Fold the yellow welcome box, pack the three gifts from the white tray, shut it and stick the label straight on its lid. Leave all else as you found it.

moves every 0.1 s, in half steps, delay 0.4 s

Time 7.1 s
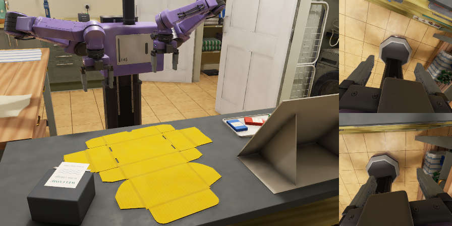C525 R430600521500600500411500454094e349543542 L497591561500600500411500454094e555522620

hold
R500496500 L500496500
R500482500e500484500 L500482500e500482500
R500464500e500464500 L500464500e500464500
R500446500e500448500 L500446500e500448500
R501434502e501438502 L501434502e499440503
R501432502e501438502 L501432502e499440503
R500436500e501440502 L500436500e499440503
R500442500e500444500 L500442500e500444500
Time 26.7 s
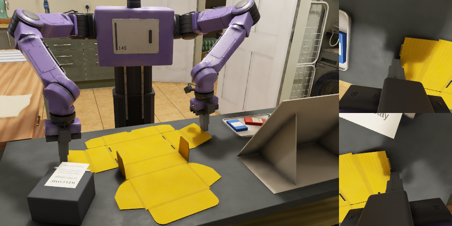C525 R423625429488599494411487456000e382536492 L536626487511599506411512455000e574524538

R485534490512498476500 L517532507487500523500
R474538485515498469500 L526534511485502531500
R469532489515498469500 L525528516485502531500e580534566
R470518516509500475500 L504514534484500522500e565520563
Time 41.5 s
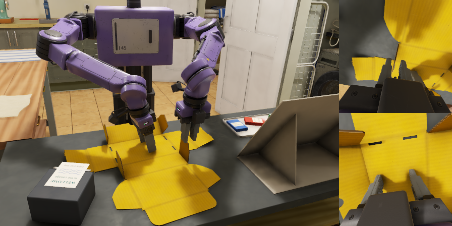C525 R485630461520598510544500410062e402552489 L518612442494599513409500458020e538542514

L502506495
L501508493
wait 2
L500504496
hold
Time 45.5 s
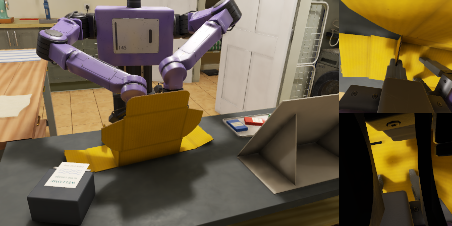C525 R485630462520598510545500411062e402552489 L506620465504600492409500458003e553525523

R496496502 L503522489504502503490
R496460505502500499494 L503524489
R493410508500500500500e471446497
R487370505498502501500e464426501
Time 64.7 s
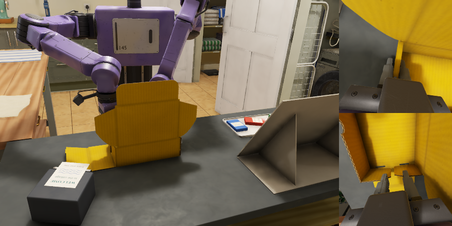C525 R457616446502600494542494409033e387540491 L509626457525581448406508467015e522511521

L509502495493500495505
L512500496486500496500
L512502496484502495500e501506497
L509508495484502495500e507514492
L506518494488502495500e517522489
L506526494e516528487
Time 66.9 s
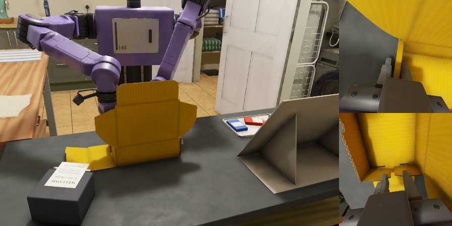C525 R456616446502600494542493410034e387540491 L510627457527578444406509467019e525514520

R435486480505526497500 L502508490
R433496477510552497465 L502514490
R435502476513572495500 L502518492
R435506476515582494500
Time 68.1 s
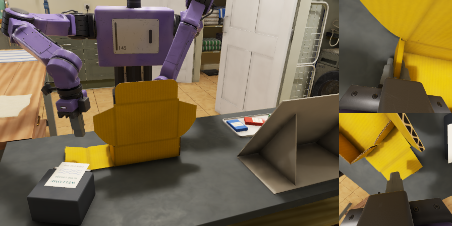C525 R433609439508599506474508404000e373536496 L508627456520577440405500468014e528513520

R466556482515584494500
R475564486515578494500
R486560491512556496500
R494552494
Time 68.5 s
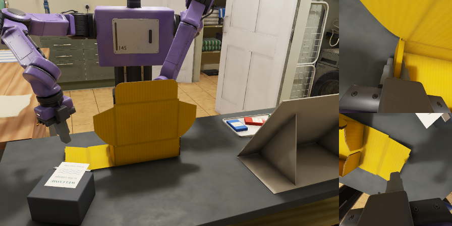C525 R423613436515598508434516427000e369537497 L508627456520577440405500468014e528513520

R500534496502510499500
hold
R501508497
hold
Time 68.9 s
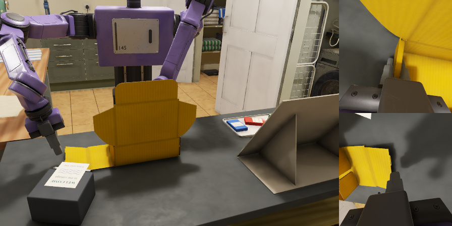C525 R418622434522597508410524464000e368540498 L508627456520578440405500468014e528513520

hold
hold
hold
hold
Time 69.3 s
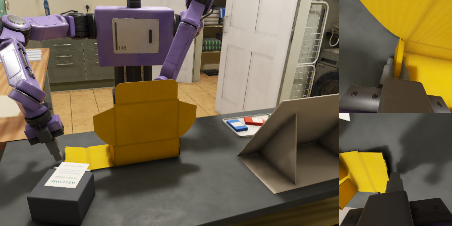C525 R418626434523597508408524468000e368542497 L508627456520578440405500468014e528513520

R502504495
hold
hold
R502504495
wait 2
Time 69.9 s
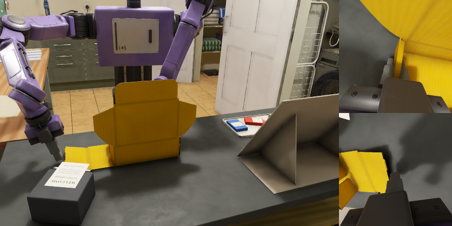C525 R418627434523597508409524468000e368542497 L508627456520578440405500468014e528513520

hold
R502518499500502500500
R501530502
R504534503
R510526502502502499500
R517514502502502495500
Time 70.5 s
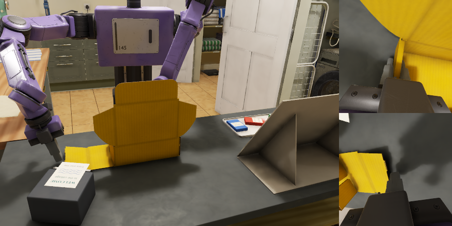C525 R418627433523597508409524468000e369542497 L508627456520578440405500468014e528513520

R522504504505502488500
R529492507508500477500
R531478506511500469500
R533456507512500464500e481514510
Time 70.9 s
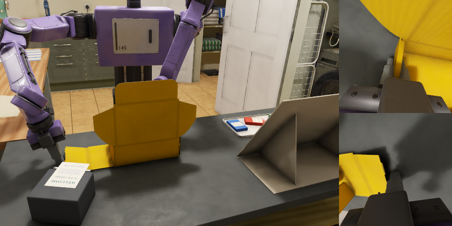C525 R418631434523597508408524469000e369544497 L508627456520578440405500468014e528513520

R541440510512500462500e479510511
R556426516512500464500e482502509
R567422519510500468535e486494508
R572430520510500472500
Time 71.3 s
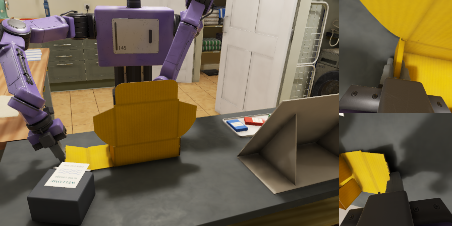C525 R422628435537592512413539471000e367545498 L508627456521578441405500467014e528513520

R572448520508500477540
R575474521508500480535
R580494523507500483500
R591508526506500486500
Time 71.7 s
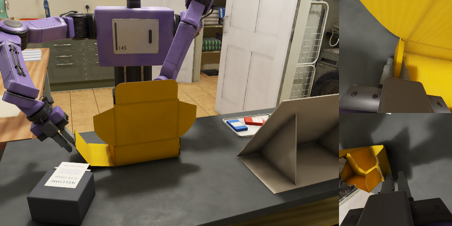C525 R430617438552584517421555473029e365546499 L508627456520578440406500467014e528513520

R599514529e530512484
R600520530502500499500e537510480
R595524529498500508500
R572528520493500529500
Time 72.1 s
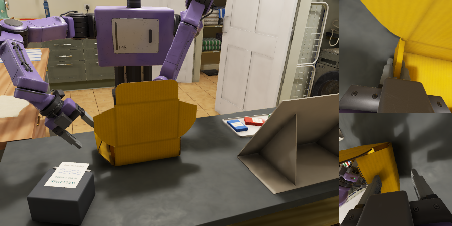C525 R442612442561577520427564476069e366545499 L508627456520578440406500467014e528513520

R545532512485500549496
R522538504478498566500
R506546499474498575488e599432477
R495552496475498577500e606446482
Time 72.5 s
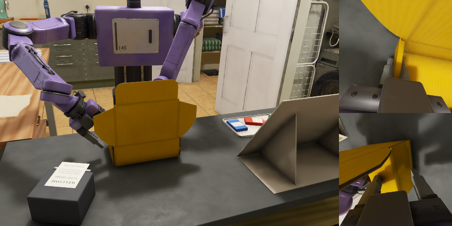C525 R458615447561576520428565476069e371546496 L508627456520578440406499467014e528513520

R493554495476500570490e606462486
R486554487474502550500e580474493
R483550482471502527490e544486497 L502510492
R483536468457502505490
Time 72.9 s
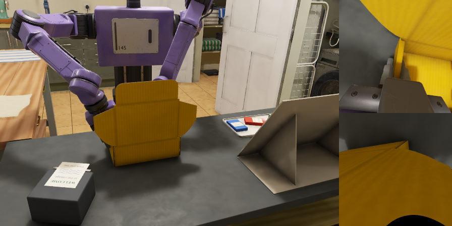C525 R461621449525596509409527469054e387534491 L508627456520578441406500467014e528513520

R490524460444500489490
R499508455438500481493e491450514
R504500461444500480494e499458512
R506498474463498486500
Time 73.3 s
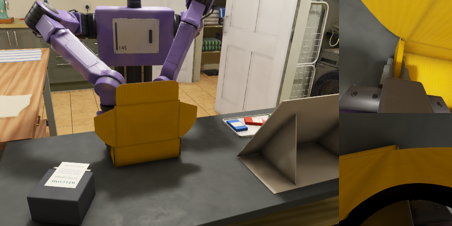C525 R459628447503600492405501468036e397530491 L508627456520578441406499467014e528513520

R505500484480498492500
hold
R501502493497500499477
hold
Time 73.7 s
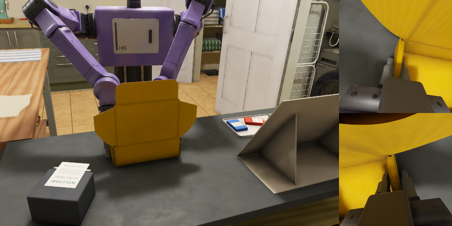C525 R459628441512592464405500469022e396524492 L508627456521577440406500467014e528513520

hold
hold
hold
hold
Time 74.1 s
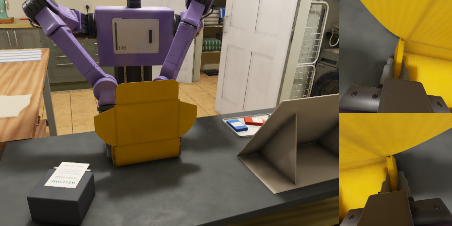C525 R459628440514590458405500468014e396523493 L508627456521578440406500467014e528513520

hold
hold
hold
hold
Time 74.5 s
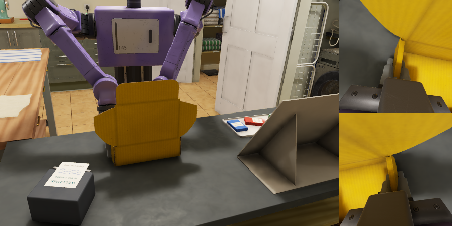C525 R458628440514590458405500468013e396523493 L508627456521578440406500467014e528513520

hold
hold
hold
hold
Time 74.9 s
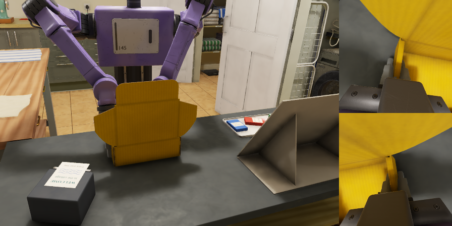C525 R458628440514590458405500468013e396523493 L508627456521578440406500467014e528513520

R499498494488502502510
R494494489475502504508
R491492487463500504500
R489492483462498502500
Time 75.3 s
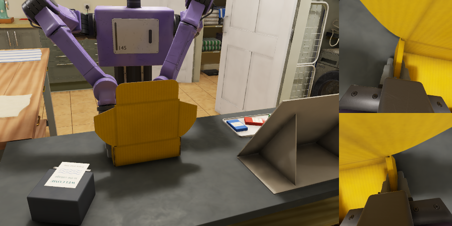C525 R458628440514590458405500468013e396523493 L508627456521578441406500467014e528513520

R492494484465498498500
R492500486470498495500
R495512487
R496522488
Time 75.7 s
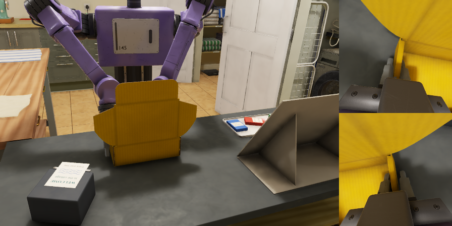C525 R458626439513582445405493468022e398521493 L508627456520577440405499468014e528513520

R494532489493500499500
R494540489495500503500
R494544489493500504500
R494550489494500506500
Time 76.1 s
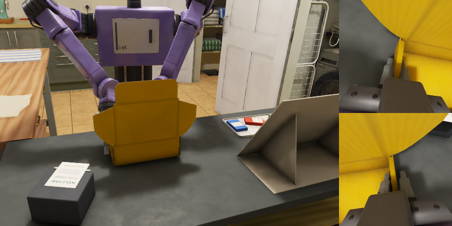C525 R458625438514576436405492469021e396523493 L508627456520577440405499468014e528513520

R494550489
R494550489
hold
hold
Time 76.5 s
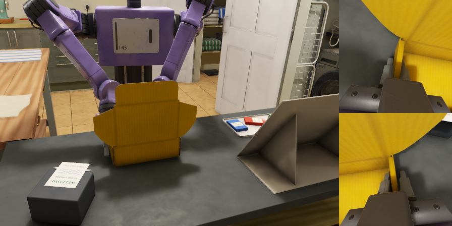C525 R458626438514575436406490469022e397524492 L508627456519578441405499468014e528513520

hold
R493530490491502500500
R492516493493502499493
R494508497499502498500
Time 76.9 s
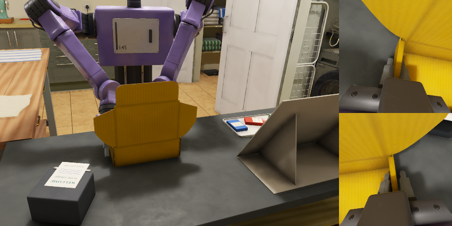C525 R458627438514576437406490468022e397524492 L508627456520578441406499467014e528514520

R497502499504504500478
R500504500512504505500
R501508502514504509500
R501508497509502509500
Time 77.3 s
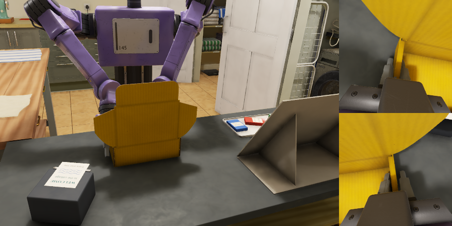C525 R458627438514577438406491468021e397523492 L508627456520578441406499467014e528513520

R499508498506500506497
R496506497502500504500
R494504497496500502506
R492500493493500499500
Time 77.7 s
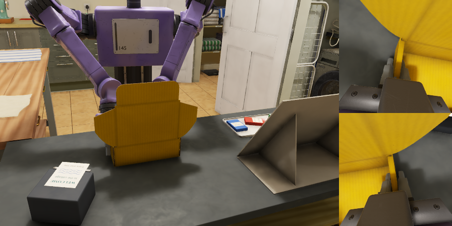C525 R458626439512581443405492469015e399521493 L508627456520578441406499467014e528513521

R493500490489500497500
R493504490486500494500
R495508491484498495500
R497516490486498496500
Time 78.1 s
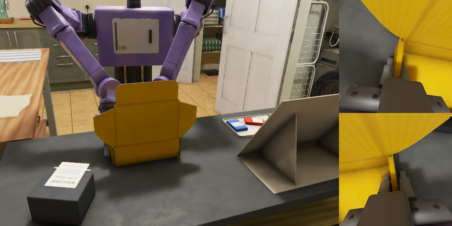C525 R457626439512580442405491469021e399521493 L508627456520578440405500467013e528513520

R498526492
R497534490496500500500
R497540490496500502500
R497544490496500505500
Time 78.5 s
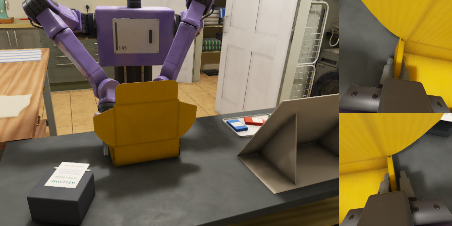C525 R457625438514576436405491469022e396522493 L508627456520577440405499467013e528513520

R497546490494500506500
R496548488
hold
R496548488
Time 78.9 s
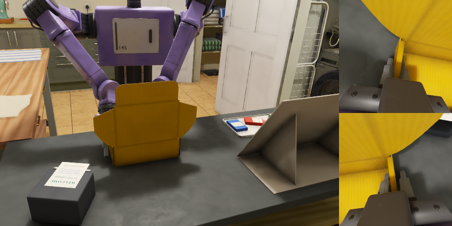C525 R457626438514575436405491469021e396524492 L508627456520578441405499467013e528513520

hold
hold
R502524492493502488503 L501506486487502493512
R508504498497502477500 L501500481487504493500
